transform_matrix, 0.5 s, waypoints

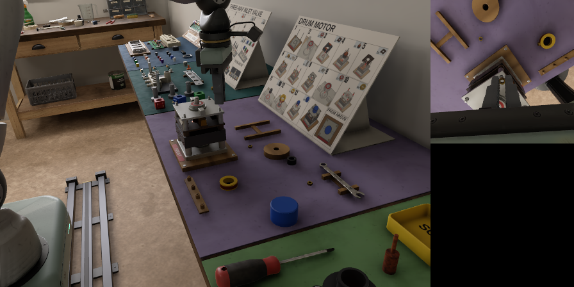R 526 180 157, 0 0 -100, -51 -86 0, 9. Camera 300 -566 442, 24 86 -46, 95 -30 -7
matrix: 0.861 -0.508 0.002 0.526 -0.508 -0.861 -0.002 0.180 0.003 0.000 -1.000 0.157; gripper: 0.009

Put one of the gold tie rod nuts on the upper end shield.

matrix: 0.868 -0.497 0.002 0.525 -0.497 -0.868 -0.001 0.184 0.002 0.000 -1.000 0.154; gripper: 0.000
